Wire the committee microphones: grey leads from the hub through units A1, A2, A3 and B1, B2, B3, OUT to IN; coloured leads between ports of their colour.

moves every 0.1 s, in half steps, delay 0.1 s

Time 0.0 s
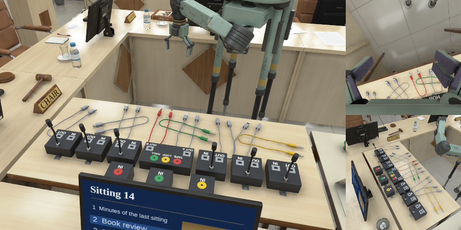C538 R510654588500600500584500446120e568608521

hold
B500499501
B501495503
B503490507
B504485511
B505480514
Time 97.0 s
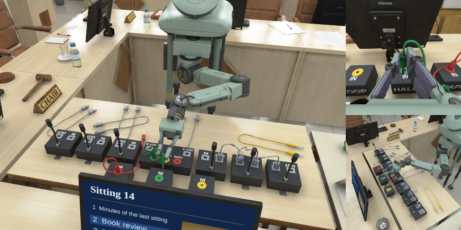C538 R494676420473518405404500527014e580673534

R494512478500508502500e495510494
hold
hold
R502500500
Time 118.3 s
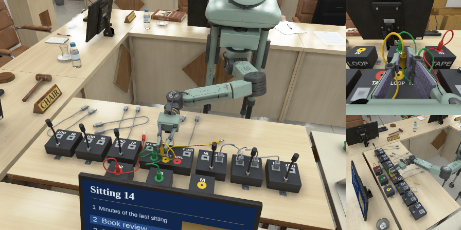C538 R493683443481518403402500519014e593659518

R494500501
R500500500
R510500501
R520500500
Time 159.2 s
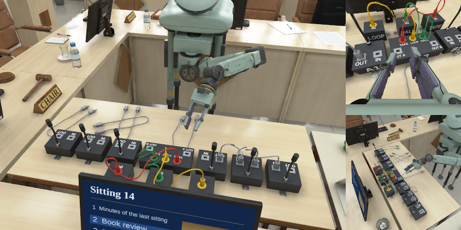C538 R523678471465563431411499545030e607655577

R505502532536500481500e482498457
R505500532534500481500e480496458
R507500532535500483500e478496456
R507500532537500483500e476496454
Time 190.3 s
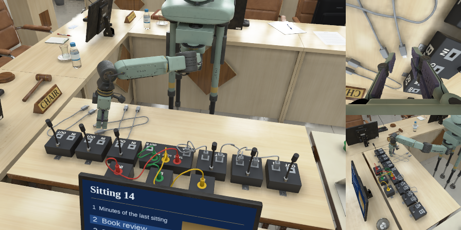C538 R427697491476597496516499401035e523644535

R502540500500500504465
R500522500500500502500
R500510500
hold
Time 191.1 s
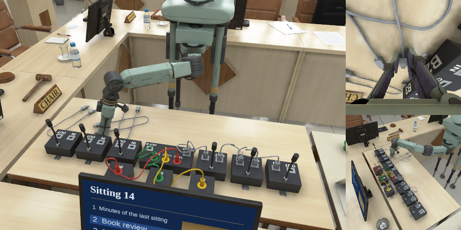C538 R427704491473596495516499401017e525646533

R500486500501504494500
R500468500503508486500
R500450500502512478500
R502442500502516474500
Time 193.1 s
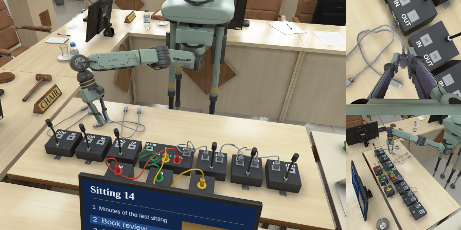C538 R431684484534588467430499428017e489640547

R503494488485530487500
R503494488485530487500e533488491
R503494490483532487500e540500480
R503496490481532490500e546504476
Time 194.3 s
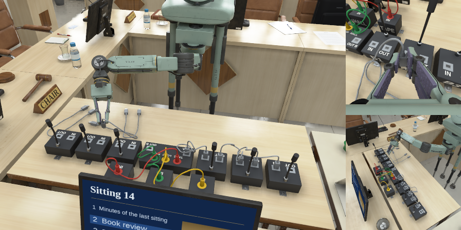C538 R432679477507556417400500492017e519646534

R501496486478530500500e557524485
R500502482478528502500
R498514474478524502500
R495526466478518502500
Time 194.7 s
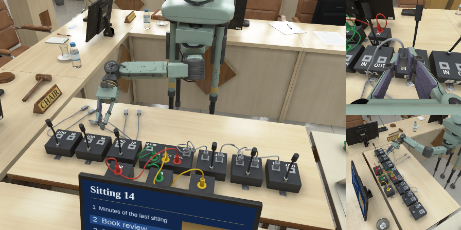C538 R432679474488541410401500513017e530650532

R493532464480510504500
R493528470486504503500e496512496
R496520482e494498501
R499506494498500500500
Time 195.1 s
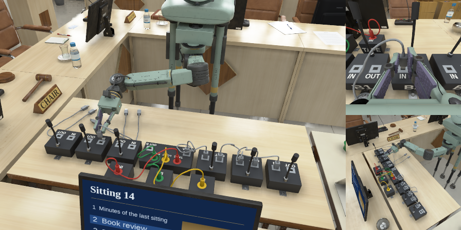C538 R431685467482529406402500519017e531653531

R500500500
hold
R500500500
R500502500502500500500
R502506498506500499500
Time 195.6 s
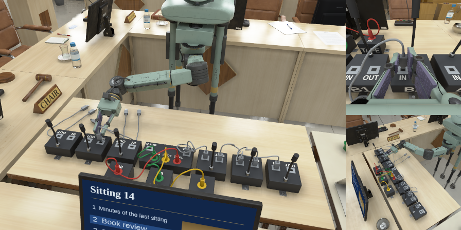C538 R430686467482530406402500519017e531653531

R502508498
R502510498
R500512500
R500512500
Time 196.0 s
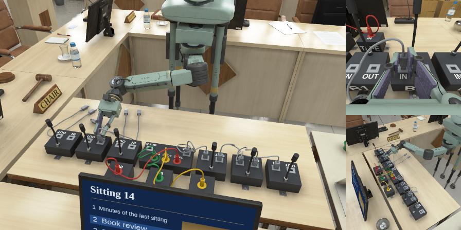C538 R431687466482531407402500519017e531654531

R500514500
R500516500
R500518500
R500520498504500500500
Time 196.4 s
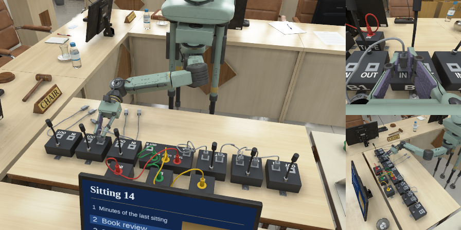C538 R431689467482530406402499519017e531655530

R500524498506500499500
R500526498508500497500
R500530496
R502532496510500497500
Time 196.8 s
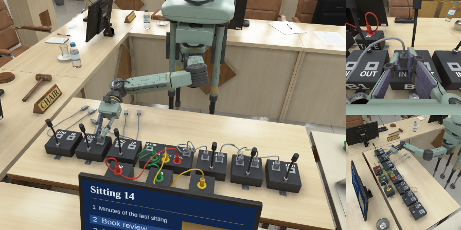C538 R431690467482531407402500519017e530656530

R502532496
R502534496510500497500
R500538496
R499544494512500497500
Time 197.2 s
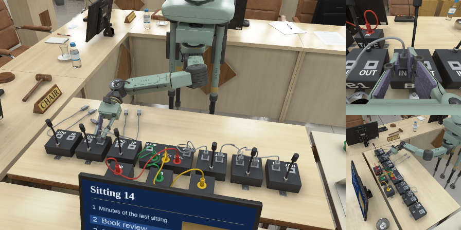C538 R431690467482532407402499519017e530657530

R498506496500500500500
hold
hold
hold
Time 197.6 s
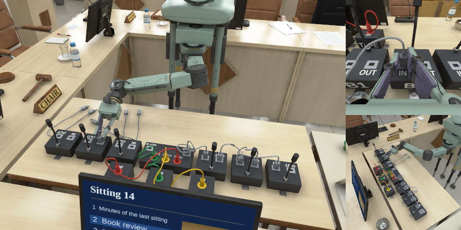C538 R431690467482531407402499518017e530657530

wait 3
R498508496
R498510496
hold
hold
R498502496
R498496496502500500515
hold
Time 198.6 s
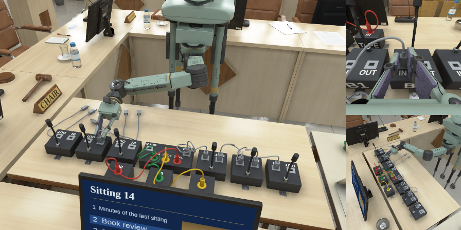C538 R431690467482532407402499518017e530656530

hold
hold
R502500502
R504494518502500500500
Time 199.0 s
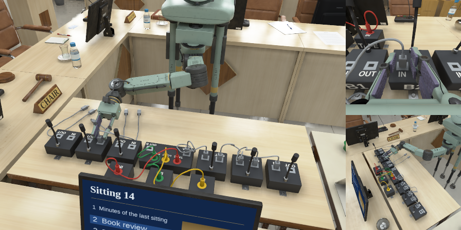C538 R430690466482532407402499518032e530656530

R507484537
R509472557506498497500
R508468566512494497500
R501472554518486496500
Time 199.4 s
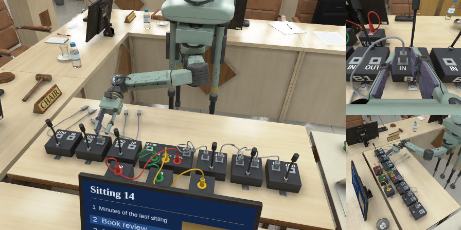C538 R432685477484536408401499517032e532652531

R491482539524478498500e451478508
R486488527526474498500
R486488523526474498500
R486490521526474500500
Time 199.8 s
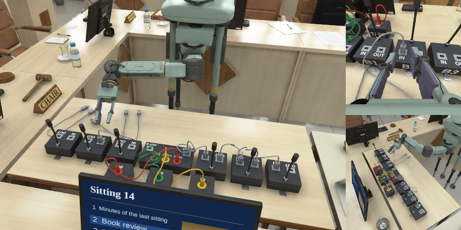C538 R430681484500552415400500500032e520649533

R484490522526474502500
R484492522526474502500
R486492519526474504500
R486490521527474506500
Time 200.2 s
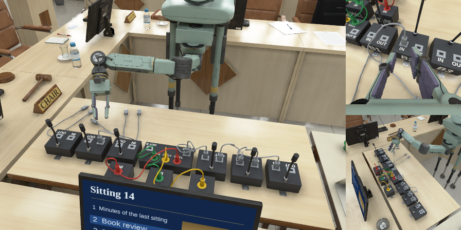C538 R427679488514569429402500480032e507649536

R486490521525476506500
R484490520525476508500
R484492520523474508500
R484492520523474510500
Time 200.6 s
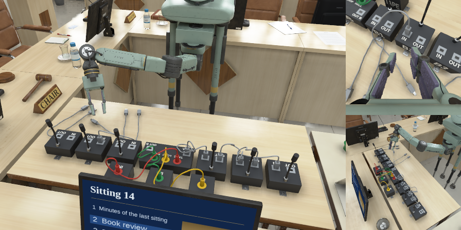C538 R424678492521580444407500464032e496649540

R484490520523474510500
R484490520523474512500
R482492520521476512500
R480490522519476514500e466486527
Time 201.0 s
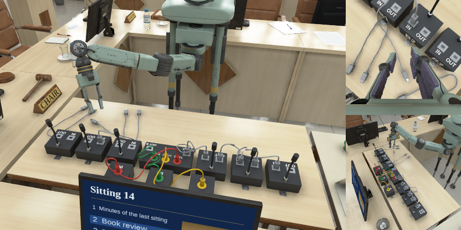C538 R420676497523590464415501447032e487649545

R480490520520474516500e470482529
R482488520520474516500e470486527
R481490518520474516500e472490525
R479490518518474519500e478494520
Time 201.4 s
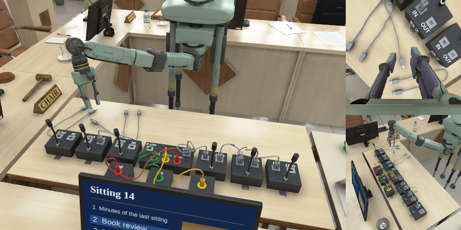C538 R416673501518597482427501432032e480646551

R479492518518476519500
R481492518516478519500
R483492516514478517500
R489494509509484513500
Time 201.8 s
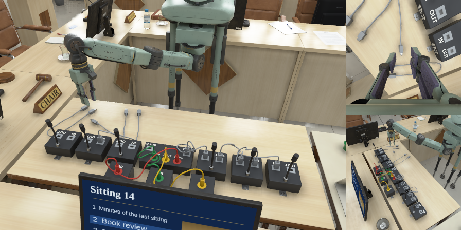C538 R412671505506600497440501420032e478645552

R491496507507490509500
R494498505503494506500
hold
R500500500500500500500
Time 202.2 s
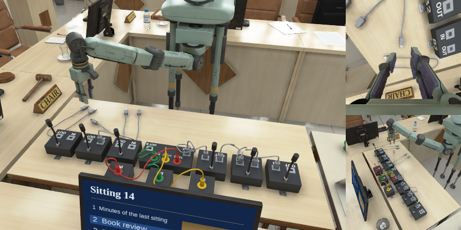C538 R410671506500600501447500415032e480646551

R500500500
hold
R500502500
R502514502502502502500
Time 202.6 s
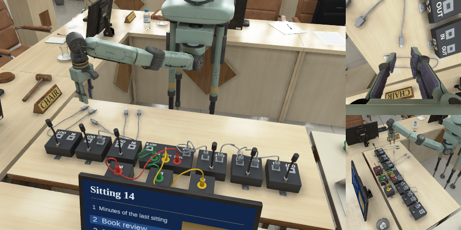C538 R410671506500600501446501416032e480646551

R504528504505504506500
R508540505505506508500
R511544507505508508500
R509540507507506507500
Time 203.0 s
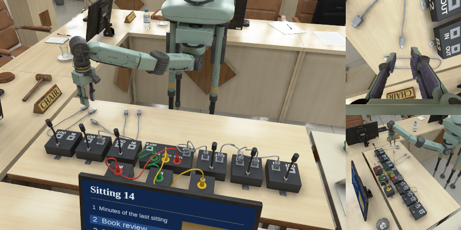C538 R411677507496600503443500418032e490651542

R507530505507504507500
R504516504
hold
hold
